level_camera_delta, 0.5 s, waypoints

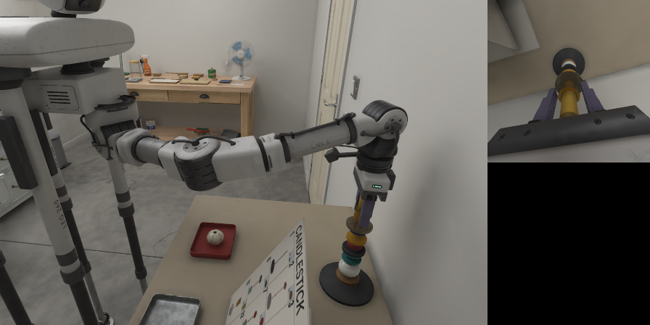R 271 392 530, 0 100 0, 19 0 98, 46. Base. Camera 617, 0 44 90, 100 0 0

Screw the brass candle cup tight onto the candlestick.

R500501500500369500500 B500500500
